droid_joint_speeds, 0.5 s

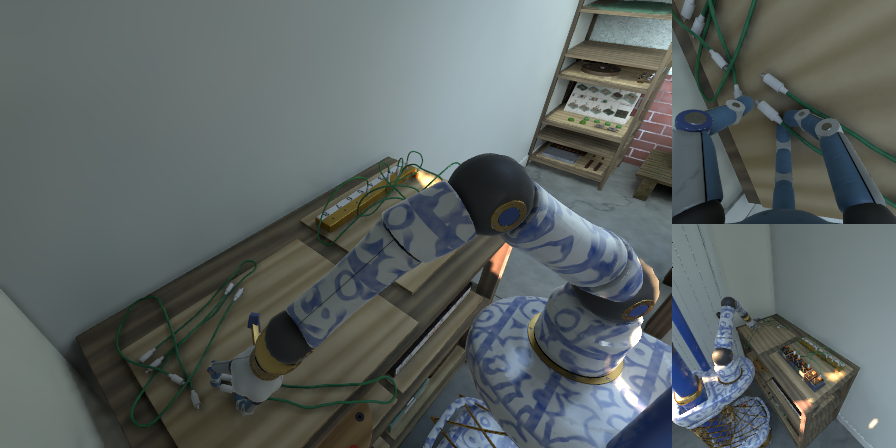R joints -52 45 3 89 -39 21 -124, 474 486 872, 43 26 -86, -74 -45 -50, 27, tips 0 -47 146, 8 4 147, -8 4 147. Torso joints 520. Base. Camera 99 584 1537, 55 -55 -63, -72 -69 -3

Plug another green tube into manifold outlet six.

[-1.27, 0.36, -1.61, 0.44, 0.02, -1.03, 0.89, 0.82, 0.000, 0.000, 0.000, 0.000, 0.000, 0.000, 0.000, 0.000, 0.000, 0.000, 0.000, 0.000, 0.000]
